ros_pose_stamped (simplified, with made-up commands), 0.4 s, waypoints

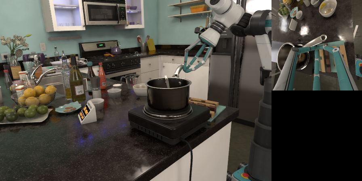R 501 -149 199, 46 -36 -81, -79 25 -56, 0, tips 0 -6 199, 5 2 200, -5 2 200. Base. Camera 1134 529 371, -45 -85 -28, -87 48 -5
pose: {position: {x: 0.5005, y: -0.1486, z: 0.1989}, orientation: {x: -0.538, y: 0.785, z: -0.292, w: 0.096}}
gripper: {position: 0.0000}
thumb: {thumb_x: 0.0000, thumb_y: -0.0060, thumb_z: 0.1992}
index: {index_x: 0.0049, index_y: 0.0022, index_z: 0.2004}
middle: {middle_x: -0.0049, middle_y: 0.0023, middle_z: 0.2002}
base: {forward: 0.0000, left: 0.0000, turn_left: 0.000}

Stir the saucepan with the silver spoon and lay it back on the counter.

pose: {position: {x: 0.5287, y: -0.1876, z: 0.1987}, orientation: {x: -0.582, y: 0.752, z: -0.288, w: 0.114}}
thumb: {thumb_x: 0.0000, thumb_y: -0.0020, thumb_z: 0.1978}
index: {index_x: -0.0019, index_y: -0.0015, index_z: 0.1976}
middle: {middle_x: 0.0021, middle_y: -0.0016, middle_z: 0.1973}
base: {forward: 0.0000, left: -0.0001, turn_left: 0.000}
